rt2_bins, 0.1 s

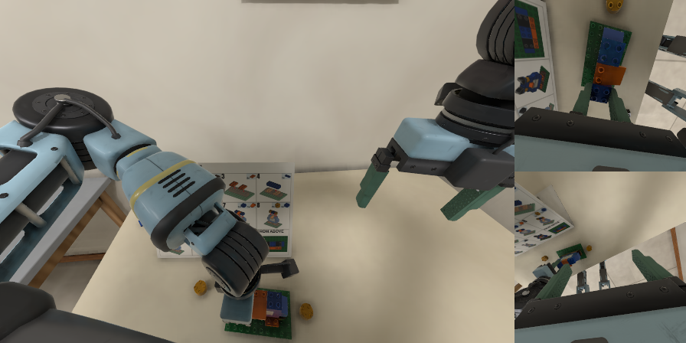R 397 -171 359, 0 0 -100, 0 -100 0, 110. L 295 63 110, 1 -1 -100, -100 -9 -1, 30. Base. Camera 196 16 562, 74 14 -65, 19 -98 0

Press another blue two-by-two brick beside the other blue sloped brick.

0 128 128 128 128 128 128 0 128 128 126 128 128 128 205 128 128 128
